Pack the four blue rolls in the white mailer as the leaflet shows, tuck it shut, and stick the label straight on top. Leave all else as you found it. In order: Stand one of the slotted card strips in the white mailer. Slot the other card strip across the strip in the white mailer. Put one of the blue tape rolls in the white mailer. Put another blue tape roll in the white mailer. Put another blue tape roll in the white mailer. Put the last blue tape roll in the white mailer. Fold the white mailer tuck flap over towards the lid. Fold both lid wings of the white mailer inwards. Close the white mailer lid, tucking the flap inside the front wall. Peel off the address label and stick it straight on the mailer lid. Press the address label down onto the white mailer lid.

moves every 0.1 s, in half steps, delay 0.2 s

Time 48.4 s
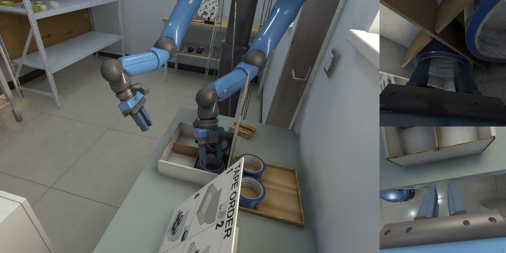C536 R467627418548587488476500403022e474578497 L526641388515585449596500528039e568579480

hold
hold
hold
hold
L500486500
L500460500
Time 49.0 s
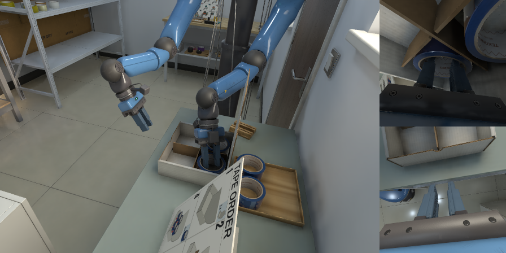C536 R467627418548587488476500403022e474578497 L527641388515585449596500528030e568579480

L496434498
L490414493500502496500
L481402483500506491500
L473398472499510488500
L472396465499512488500
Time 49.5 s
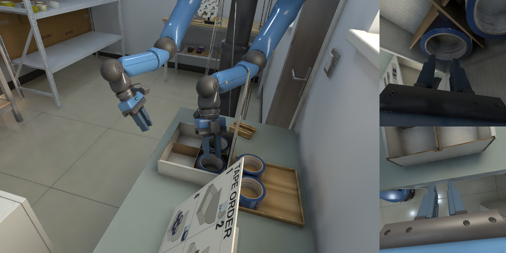C536 R467627418548587488476500403022e474578497 L526628388515585449596499527030e567579479

L474396462502514490500
L481396456505516494500
L490398449508518497500
L505404445511520501500
L518410440514524504500
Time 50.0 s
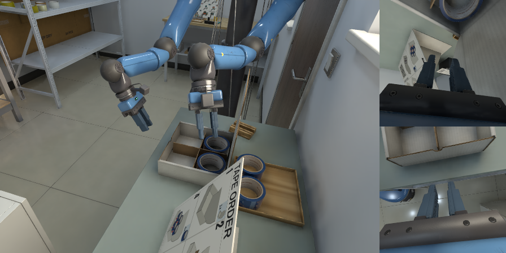C536 R467627418548587488476500403022e474578497 L519600378516584448598490515030e559562470

L538424436514526508500
L560444435517526512500
L578474441516526514500
L587504449510524516500
L585540464507522514500
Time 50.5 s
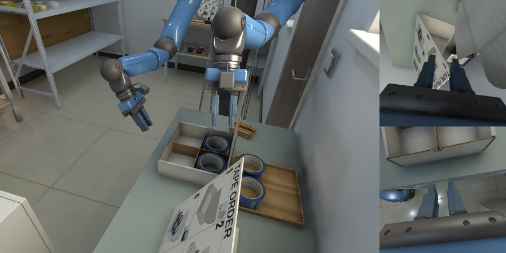C536 R467627419548587488476500403022e474578497 L526578361501590457599494491030e565539455

L575568479501518512500
L562588495495514506500
L545600507491512505500
L532604517489512504500
L524606524487510500500
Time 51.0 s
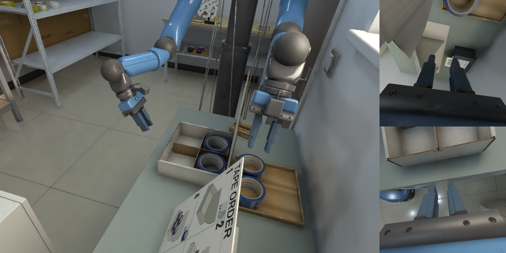C536 R467627418548587488476500403022e474578497 L546588353484592463596506474030e582548450

L516604527487510499500
L513602530488508497500
L509590528488506497500
L504568524490506498500
L502540514
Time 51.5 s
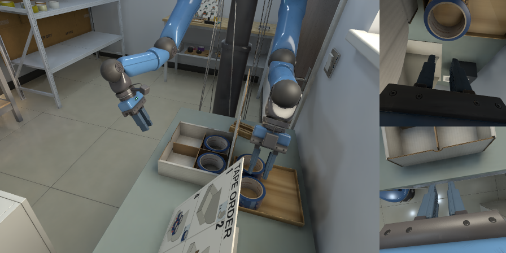C536 R467627419548587488476500403022e474578497 L554620359479587455593503463030e589573462

hold
L499502502
hold
hold
L499522502
L498544504
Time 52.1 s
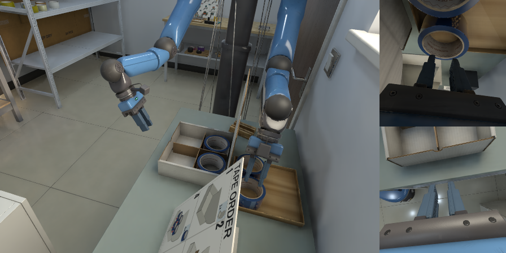C536 R467627418548587488476500403022e474578497 L554630362479585452592500460030e590579467

L498552504
L498546504
L501526503
L501508503
hold
